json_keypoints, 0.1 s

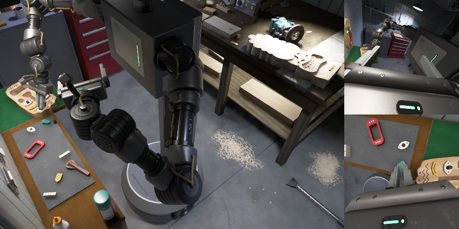R 476 -330 120, 40 19 -90, 42 -91 0, 12. L 359 130 549, -35 -94 -7, -93 34 12, 110. Base. Camera 534 790 1056, -42 -53 -74, -79 61 0
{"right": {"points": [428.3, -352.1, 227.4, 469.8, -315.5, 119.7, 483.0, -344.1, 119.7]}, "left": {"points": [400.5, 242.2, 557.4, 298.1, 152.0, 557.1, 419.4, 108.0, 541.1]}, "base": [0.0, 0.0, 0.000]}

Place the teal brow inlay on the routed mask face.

{"right": {"points": [414.1, -388.2, 227.8, 461.4, -364.1, 119.7, 467.1, -383.3, 119.8]}, "left": {"points": [401.1, 243.1, 556.9, 298.7, 152.8, 556.7, 420.0, 108.9, 540.6]}, "base": [0.2, 0.0, 0.000]}
